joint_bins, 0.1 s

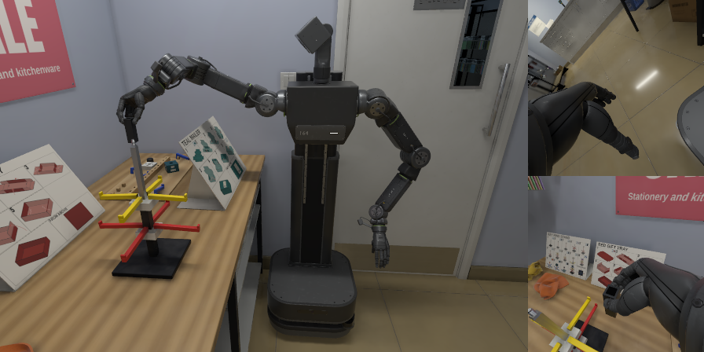R joints 4 115 3 97 -109 65 -62, 508 -570 1183, 64 3 -77, 4 -100 -1, 17, tips 14 24 104, 17 54 106, 4 53 105, -8 34 56, -18 33 50. L joints -14 46 -67 82 -59 -39 123, 171 268 491, 0 0 -100, -100 0 0, 81, tips 13 10 103, 18 -89 104, 3 -90 105, -11 -90 102, -24 -88 86. Torso joints 692. Base. Camera 1354 -102 1386, -91 -9 -39, -9 100 -2

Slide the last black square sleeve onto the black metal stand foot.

115 138 138 118 137 128 127 8 128 128 128 128 128 128 128 128 128 128 128 128 128 128 128 128 128 128 128 128 128 128 255 128 128 128 128 128 128 128 128 128 128 128 128 128 128 128 128 128 128 128
